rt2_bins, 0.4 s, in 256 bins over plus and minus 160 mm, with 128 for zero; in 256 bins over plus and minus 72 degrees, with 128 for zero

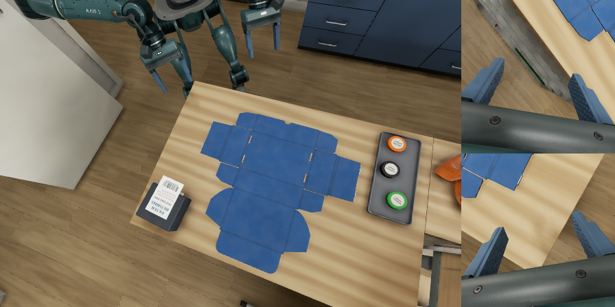R 530 -155 1005, 49 7 -87, 0 -100 -8, 80. L 530 150 1006, 50 -7 -87, -1 -100 8, 80. Base. Camera 1028 -85 1583, -33 1 -94, 35 93 -11

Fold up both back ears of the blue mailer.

0 128 128 128 128 128 128 70 128 128 128 128 128 128 70 151 173 121
